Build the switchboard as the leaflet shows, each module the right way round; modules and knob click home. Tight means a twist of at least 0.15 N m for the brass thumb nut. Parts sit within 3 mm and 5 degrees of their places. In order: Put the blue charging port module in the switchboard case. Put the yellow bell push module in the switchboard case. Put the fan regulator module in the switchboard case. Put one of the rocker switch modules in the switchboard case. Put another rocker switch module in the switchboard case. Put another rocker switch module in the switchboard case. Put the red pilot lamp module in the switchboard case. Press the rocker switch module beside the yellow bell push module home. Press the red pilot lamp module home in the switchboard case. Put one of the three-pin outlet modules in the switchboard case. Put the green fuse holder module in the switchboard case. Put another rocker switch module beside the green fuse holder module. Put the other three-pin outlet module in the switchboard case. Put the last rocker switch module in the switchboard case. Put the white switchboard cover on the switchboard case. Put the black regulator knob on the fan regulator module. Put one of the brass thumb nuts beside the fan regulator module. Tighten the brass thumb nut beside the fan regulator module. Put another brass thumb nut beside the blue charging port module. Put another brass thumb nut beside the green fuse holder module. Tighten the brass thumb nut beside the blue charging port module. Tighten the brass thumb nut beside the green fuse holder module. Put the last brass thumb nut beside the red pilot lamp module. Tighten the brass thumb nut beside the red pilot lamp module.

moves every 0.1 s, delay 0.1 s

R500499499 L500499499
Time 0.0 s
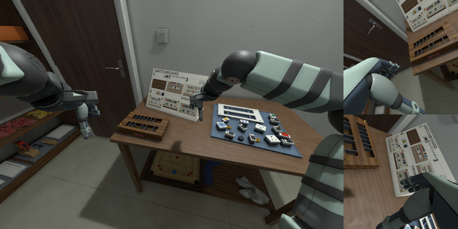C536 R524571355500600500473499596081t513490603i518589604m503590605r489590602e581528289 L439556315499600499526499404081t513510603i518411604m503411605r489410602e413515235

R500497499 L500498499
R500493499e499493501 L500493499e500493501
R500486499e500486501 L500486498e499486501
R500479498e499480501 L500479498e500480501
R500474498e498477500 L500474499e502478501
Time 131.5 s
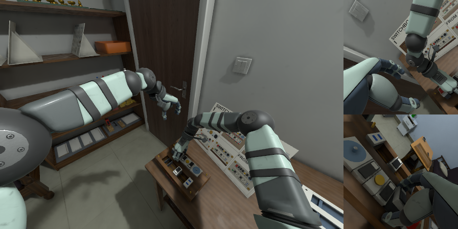C536 R510644350500600504426502433054t513506605i520573605m505573605r492534554e561557316 L497576353500600500424500435054t512494605i520427605m505428606r492466555e447527270

R500494499r500500501
R499485499
R500478499
R502480501499501499500
R505488504498502497500
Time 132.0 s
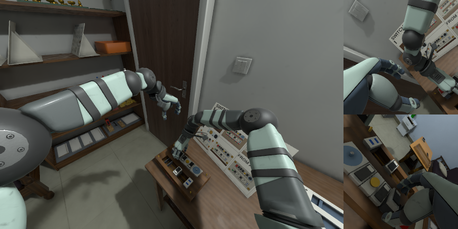C536 R510637350500600504426502433054t513506605i520573605m505573605r492534555e561553315 L497576353500600500424500435054t512494605i520427605m505428606r492466555e447527270

R511494511501501494500
R517498515505500493500
R513507510504500495500
R506516503502500498500
R502520500
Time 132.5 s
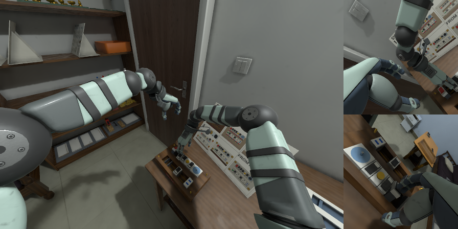C536 R516636356507600507426510434054t513506605i520573605m506573604r492534555e558552315 L497576353500600500424500435054t512494605i520427605m505428606r492466555e447527271

R503525501
R504526502m499501503
R505526503m499503505
Ri500497501m499504507
hold
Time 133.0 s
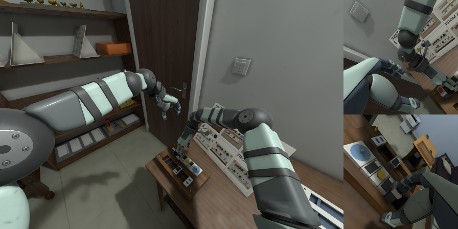C535 R515638357504600506426507433053t513506605i520575605m506570600r492534555e558555319 L497576354500600500424500435054t512494605i520427605m505428606r492466555e447528274

Ri500496501m498505508
Rm498507509
R506522503i500495500m498508509
R504512502501502496500m497507509
R502501501499502497500
R500496500
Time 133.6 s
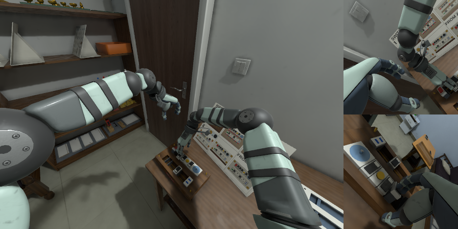C535 R515637357503600505426506433053t513506605i520571605m505574606r492534555e559554318 L497576354500600500424500435054t512494605i520427605m505428606r492466555e447528273

R500490499501501498500i499499500
R502481498499500501500m500497500
R503475499497500504500i500501500m501497497
R502483500497500504500i500502500m502497496
R501494501
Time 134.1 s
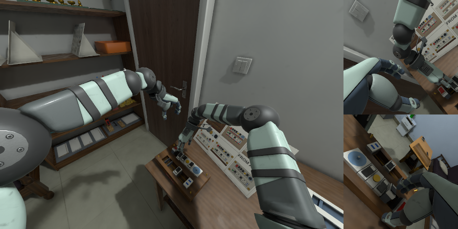C536 R516629356501600501425501434053t513506605i520571605m504574608r492534555e560551315 L497575353500600500424500435054t512494605i520427605m505428606r492466555e447527271

Rm501499498
R499500499
R499500497501502500500t500501500i500499500m500498500
R497500495504512502500t500504500i500495500m500495500
R494500493507523504500t500508500i500492500m500492500e540503490
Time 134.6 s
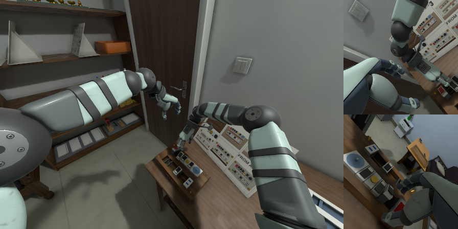C536 R516629356500600501423500436053t513507605i520572605m505572605r492534555e564551313 L497576353500600500424500435054t512494605i520427605m505428606r492466555e447527270

R493501490509533504500t500510500i500490500m500493500e553506484
R492500489511537504500t500504500i500495500m500495500
R490500489513540503500t500503500i500496500m500495500
R489500490513539501500m500499500
R488501490513540499500t500506499i500496499m500497499r500500499
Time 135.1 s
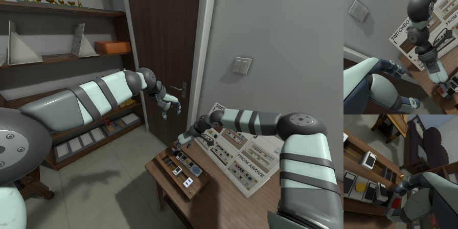C536 R512630352500598520400501493035t513515605i520562605m505563605r492534555e586553305 L497576353500600500424500435054t512494605i520427605m505428606r492466555e446527271

R488502491513540497500t500502500i500499500m500499500r500501500
R489502491512540494500t500503500i500498500m500498500r500501500e465483512
R490502492512540493500t500499500i500501500r500500501e442480519
R490501494510535493500e426479517
R490500495509530493500e422484512
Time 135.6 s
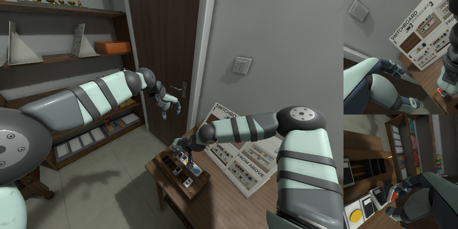C536 R508631348527591532420503560030t513518605i520560605m505561605r492534556e566544310 L497576353500600500424500435054t512494605i520427605m505428606r492466555e446527271

R494499497505519496500m500501500e448493505
hold
R502499499t500501500
R502500499500500500500
R501501499
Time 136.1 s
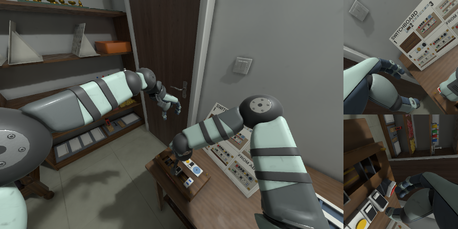C536 R506630347538588530435502576031t513517604i520561605m505561605r492534556e553542310 L497576353500600500424500435054t512494605i520427605m505428606r492466555e447527271

R502508500502499500500
R505514501503499500500
R506516502
R506515503
R506513503
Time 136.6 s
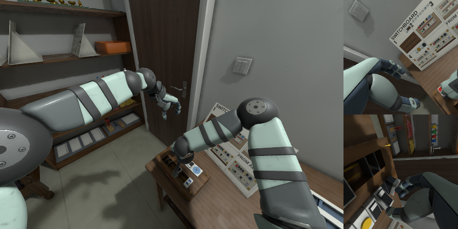C536 R509636348538587533434500576031t513518604i520561605m505562605r492534556e554546313 L497576353500600500424500435054t512494605i520427605m505428606r492466555e447527271

R506511503
R503506501
R500502500501500500500
hold
Rt500501500i500499500m500498500
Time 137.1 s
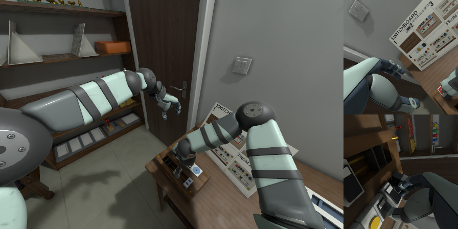C536 R510640350537587533434499575031t513518604i520561605m505562605r492534556e554548314 L497576353500600500424500435054t512494605i520427605m505428606r492466555e447527271

Rt500505500i500496500m500495500
Rt500508500i500492500m500492500
Rt500510500i500490500m500490500
Rt500504499i500499500m500498499r500500499
Rt501511497i499497499m500497498r500500497
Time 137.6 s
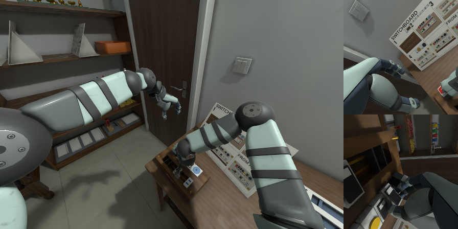C536 R510640350537587533434499575020t513522605i520555606m505555606r492534556e554548314 L497576353500600500424500435054t512494605i520427605m505428606r492466555e447527271

Rt502519493i499494497m500494496
Rt502519493i499492497m500492496
Rt502520493i499489497m499489496r500500498
Rt501518494m499488496r500500498
Rr500500498
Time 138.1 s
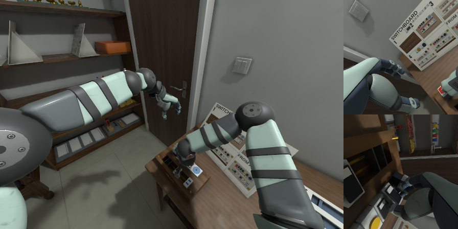C536 R510640350538586533434499575018t513525604i520556605m505556605r492534552e554548314 L497576353500600500424500435054t512494605i520427605m505428606r492466555e447527271

Rm500489496r500500498
hold
Rt502519493r500500498
hold
R500499499r500501498
R501498499497499501500
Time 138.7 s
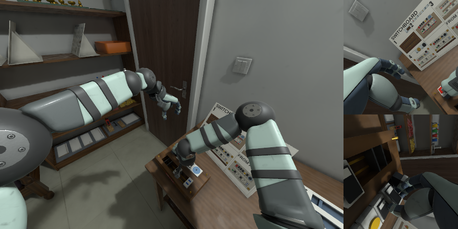C536 R510640350537586533434499575018t513525604i520556605m505556605r492534549e554548314 L497576353500600500424500435054t512494605i520427605m505428606r492466555e447527271

R501496500494499504500
R502495501491499508500
R503495501489499511500r500501499
R503496501488499513500
R502498501489500513500
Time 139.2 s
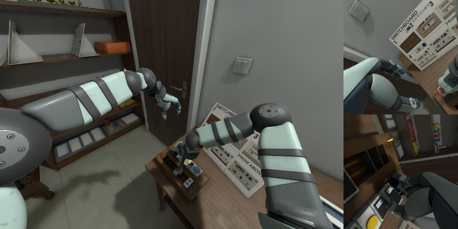C536 R511639350526594521433502574018t513525604i520556605m505556605r492535548e570550311 L497576353500600500424500435054t512494605i520427605m505428606r492466555e447527271

R502499501490500512500
R502500501491500510500
R502501502492500509500e521515496
R502502501493500508500
R503502501495500507500
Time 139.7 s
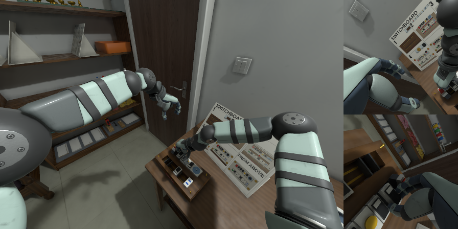C536 R512639351507600504433502574018t513525604i520556605m505556605r492536547e583556308 L497576353500600500424500435054t512494605i520427605m505428606r492466555e447527271

R502502501496500505500
R501501500498500503500
R500500499
hold
hold
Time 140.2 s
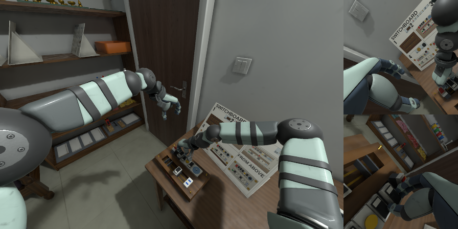C536 R513640352501600499433501574018t513525604i520556605m505556605r492536547e585558308 L497576353500600500424500435054t512494605i520427605m505428606r492466555e447527271

R500499499
R501499499t500514496i499492498m500492498
Rt500505499i500497499m500497499
Rt500499500i500501500m500500499
Rm500501500
Ri500501500m500501500
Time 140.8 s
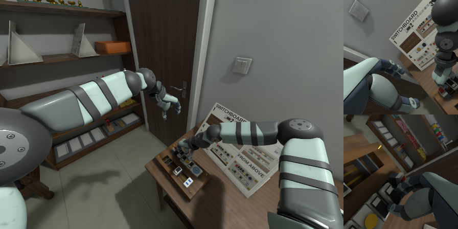C536 R513640352501600499432501574021t513523604i520557605m506557605r492536547e585558307 L497576353500600500424500435054t512494605i520427605m505428606r492466555e447527271

Rt500499500i500501500m500501500
Rt500497500i500503500m500503500
Rt500494500i500506500m500505500r500499502
Ri500505500r500499504
Ri500502500m500502500r500499504
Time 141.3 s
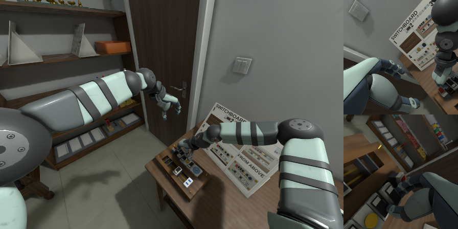C536 R513640352501600499433501574029t513519604i520562605m506561605r492535548e585558307 L497576353500600500424500435054t512494605i520427605m505428606r492466555e447527271

Rr500499505
R499496499r500499504
R499492499r500499504
R499490499
R499491498t499498500i500501500m500502500
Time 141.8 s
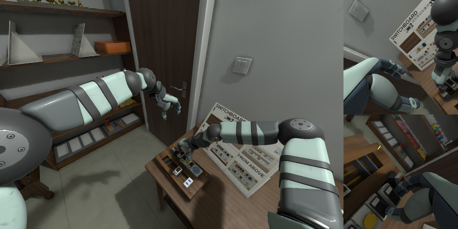C536 R513638352501600500432501574033t513517604i520562605m506562605r492534555e585557307 L497576353500600500424500435054t512494605i520427605m505428606r492466555e447527271

R498491495t499494500i500505500m500505500
R498491491499501499500t500491500i500508500m500509500
R502493486497502497500t500491500i500509500m500509500
R505495482496501495500
R507497484496501495500
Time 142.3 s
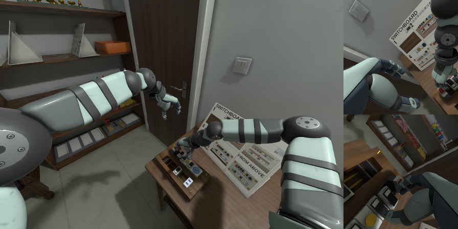C536 R514635348503600497434505575050t513508604i520571605m506571606r492533555e585553305 L497576353500600500424500435054t512494605i520427605m505428606r492466555e447527271

R507498488496500497500
R504499493
R501499497499500499500
hold
hold
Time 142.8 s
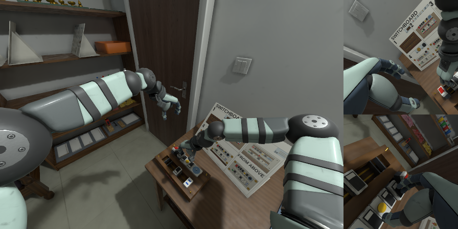C536 R516634344507599492434511575053t513506604i520572605m506573605r492533555e585552305 L497576353500600500424500435054t512494605i520427605m505428606r492466555e446527271

R498503499
R498507499500500501500
R499511498
R500514497
R502518496
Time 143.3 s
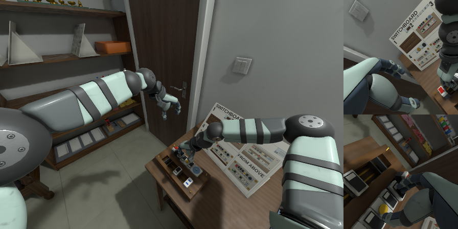C536 R515637344506600493434509575053t513506604i520572605m506572605r492533555e585554306 L497576353500600500424500435054t512494605i520427605m505428606r492466555e447527271

R501518497m499501500
R503518497i500502500
R504518497i500503500
Rm500504502
Ri501505501
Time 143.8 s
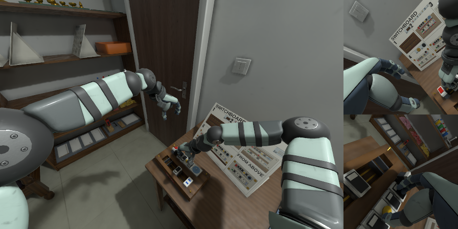C535 R514639346504600496434505575051t513506604i519570605m505570603r492533555e586556308 L497576354500600500424500435054t512494605i520427605m505428606r492466555e447528273

Rm500505503
Ri501506501m500506503
R505517496i501507501
R506519496m500507503
R505519497i501506500
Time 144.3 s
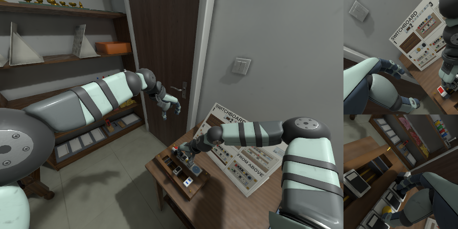C535 R515640346504600496434506575053t513506604i520572605m505572605r492533555e586556308 L497576354500600500424500435054t512494605i520427605m505428606r492466555e447528273

Ri501506500m500506502
hold
Rm500507502
Ri501506500
R504514497
R504504497
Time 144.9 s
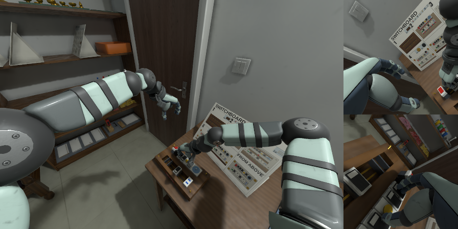C535 R515640346503600496434505575053t513506604i520572605m505572605r492533555e586556308 L497576354500600500424500435054t512494605i520427605m505428606r492466555e447528273

R502492501494500498500t500503500i501501500m500501502
R496482514491501507500t500506500i500493500m500494500
R489476527488502518500t500509500i499488500m500489499
R487481535485502524500t500505500i499488500m500489499
R486491538485502526500t500504500i500495500m500495500
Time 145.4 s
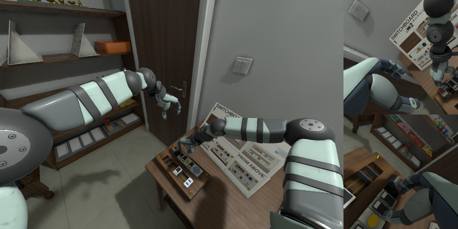C536 R511632353484596479434505575040t513513604i520566605m506566605r492533555e588558306 L497576353500600500424500435054t512494605i520427605m505428606r492466555e447527271

R488497533487501522500t500503500i500496500m500495500
R491499524491500516500t500503500i500498500
R494499512496500509500t500499500i500499500m500499500
Rt500505499i500496499m500497499r500500499
Rt500501500i500499500m499500500r500501500
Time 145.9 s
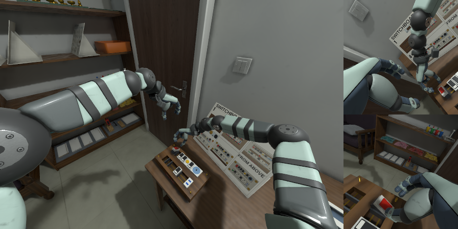C536 R507632364461585465434500575034t513515604i520562605m506561605r492533555e585566310 L497576353500600500424500435054t512494605i520427605m505428606r492466555e447527270

R500499498t500503500i500498500m500498500
R499501498t501510499i499495500m500495499r500500499
R497507496501501497500t500500501i500501500m500501500r500499500
R494513493502501494500m500502500e496503503
R493515492502500495500r500500501
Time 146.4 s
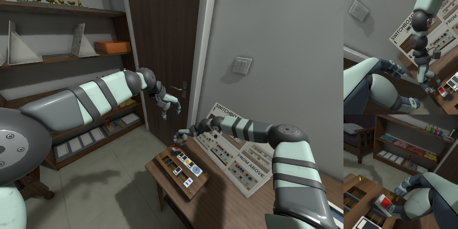C536 R506634363464587467434501576027t513520605i520560605m505560605r492533555e584566310 L497576353500600500424500435054t512494605i520427605m505428606r492466555e446527270

R493514493501500497500t500498500i500501500
R495513494
R495511494
R497507496
hold
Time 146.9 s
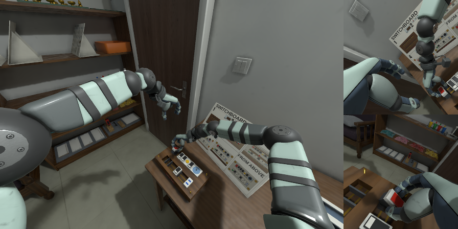C536 R503641360466588468434502575030t513518605i520561605m505561605r492534556e583569312 L497576353500600500424500435054t512494605i520427605m505428606r492466555e447527271

hold
Rt500502500i500498500m500499500
Rt500506500i500495500m500495500
Rt500509500i500492500m500492500
Rt500505500i500492500m500490500
Ri500499500m500501500
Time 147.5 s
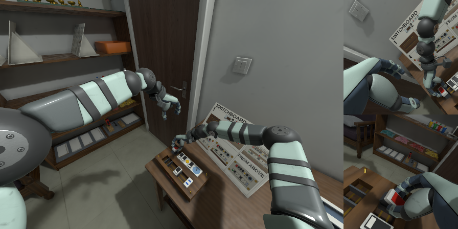C536 R503641360466588468435502576021t513523605i520556606m505556606r492534556e583569312 L497576353500600500424500435054t512494605i520427605m505428606r492466555e447527271

Rt501508498i499497499m500497499r500500499
Rt502517495i499494498m499494497r500500497
Rt502522492i499490497m499490496
R499499498t502520493
Rt502520492i498487496m500488495r500500498
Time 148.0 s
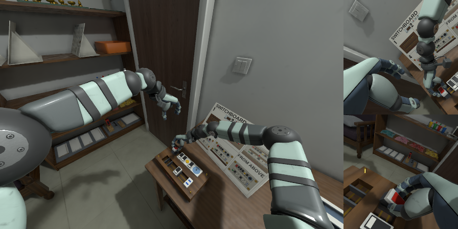C536 R503641360466588468435502576018t513525604i520556606m505557605r492534553e583569312 L497576353500600500424500435054t512494605i520427605m505428606r492466555e447527270

Rt502520493r500500498
Rr500500498
Rr500500498
hold
Rm499489496r500500498
hold
R500497499500500498500
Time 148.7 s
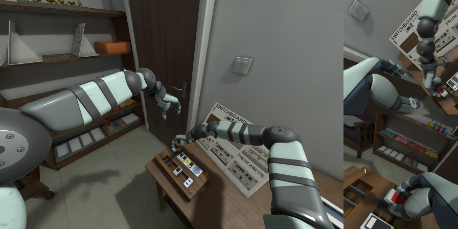C536 R503641360466588468435502576018t513525604i519556605m505556605r492534549e583569312 L497576353500600500424500435054t512494605i520427605m505428606r492466555e447527270

R500495499501500497500r500501498
R498494498505500493500
R497494496509500489500
R496495495512500486500
R497497496512500486500r500501500
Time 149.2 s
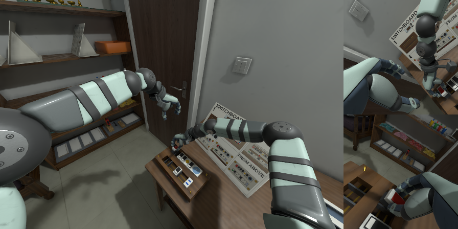C536 R503639360479595478435503576018t513525604i519556605m505556605r492535547e580563312 L497576353500600500424500435054t512494605i520427605m505428606r492466555e447527270

R497498496510500488500
R498499496508500490500
R497501496507500491500
R497502496507500491500
R497502496506500493500
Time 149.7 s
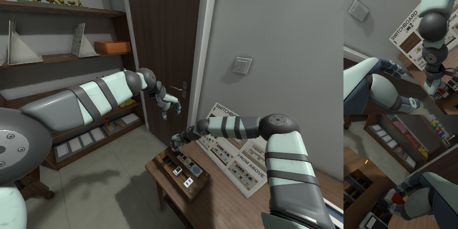C536 R502640359497600494436503576018t513525604i519556605m505556605r492536547e574557313 L497576353500600500424500435054t512494605i520427605m505428606r492466555e447527270

R497501496505500495500
R499501497502500497500
hold
hold
hold
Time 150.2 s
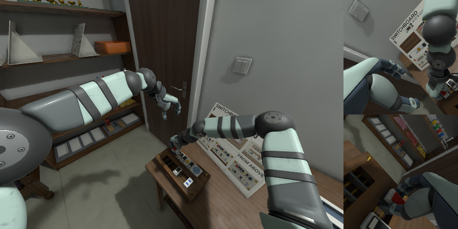C536 R502640359502600498436503577018t513525604i519556605m505556605r492536547e571556313 L497576353500600500424500435054t512494605i520427605m505428606r492466555e447527271

Rt501515495i499491497m500491497
Rt500505499i500497499m500497499
Rt500499500i500501500m500501500
hold
Rt500499500i500501500m500501500
Ri500501500
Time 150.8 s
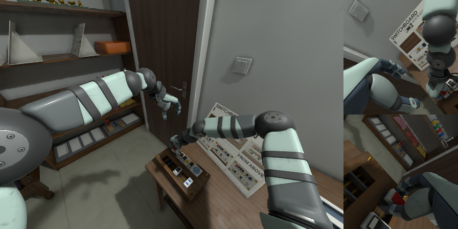C536 R502640359502600498436503577022t513523605i520558606m505558605r492536547e571556313 L497576353500600500424500435054t512494605i520427605m505428606r492466555e447527271

R499499499t500497500i500503500m500503500
Rt500494500i500506500m500506500r500499502
Rt500494500i500505500r500499504
Ri500502500m500502500r500498505
Rr500499505
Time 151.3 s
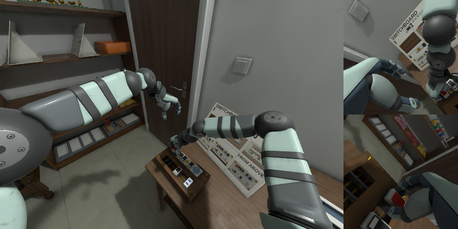C536 R502640359502600498436503577033t512517605i520563606m505564606r492534551e571556313 L497576353500600500424500435054t512494605i520427605m505428606r492466555e447527271

Rr500499504
Rm500499500r500500503
R500496499
R500493499
R500491499
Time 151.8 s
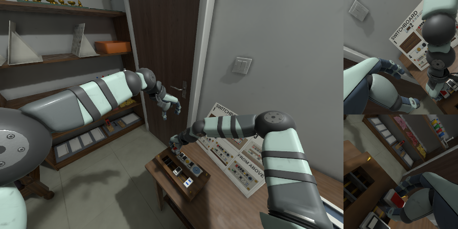C536 R502639359502600498436503577033t512517605i520562606m505562605r492534555e571555313 L497576353500600500424500435054t512494605i520427605m505428606r492466555e447527271

R499491498t500498500i500501500m500501500
R500491498t500495500i500505500m500505500
R503491497500499500500t500492500i500508500m500508500
R508493492499498499500t500491500i500509500m500509500
R512496487497498497500e508498496
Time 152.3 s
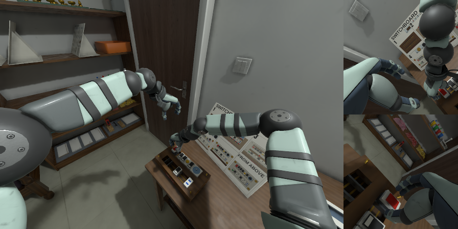C536 R504635357502600497435504576047t512510605i520569606m505569606r492534555e574553311 L497576353500600500424500435054t512494605i520427605m505428606r492466555e447527271

R511497486496499496500e505498497
R508498489496500496500e502498498
R503498494
hold
R499499498
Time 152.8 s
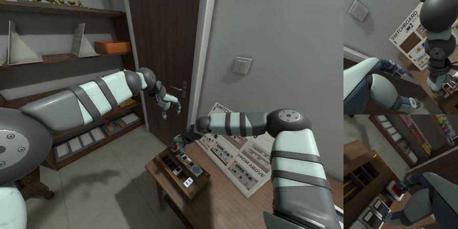C536 R507634353507599492435510575053t512506605i520572606m505572605r492534555e575551310 L497576353500600500424500435054t512494605i520427605m505428606r492466555e447527271

hold
R500500499
R499503499
R499507499
R500511498500499500500
R501514497
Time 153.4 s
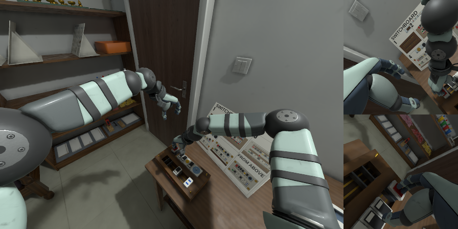C536 R507636353506600493434510575053t512506605i520572606m505572605r492534555e575553311 L497576353500600500424500435054t512494605i520427605m505428606r492466555e447527271

R502519496m500501500
R502521497
R504522497m500503501
R505522496i501502500
Ri501503500m501505502
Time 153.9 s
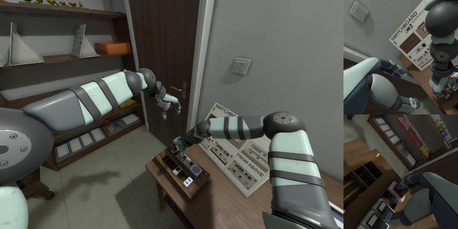C535 R506639355503600497434505575051t512506605i519570605m505569604r492534555e576555313 L497576354500600500424500435054t512494605i520427605m505428606r492466555e447528273

Rm501506502
Ri501504501m501507503
Ri501505501
Rm501508503
Ri501505501m501508503
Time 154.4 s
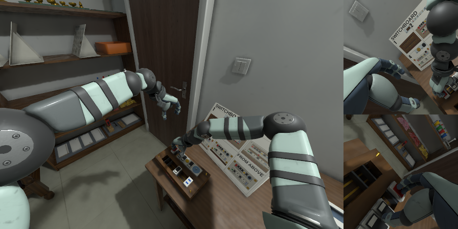C535 R507640355504600496434505575053t512506605i520573605m505572604r492534555e576555313 L497576354500600500424500435054t512494605i520427605m505428606r492466555e447528273

Rm501507503
hold
R503516496495500496500
R503516496
hold
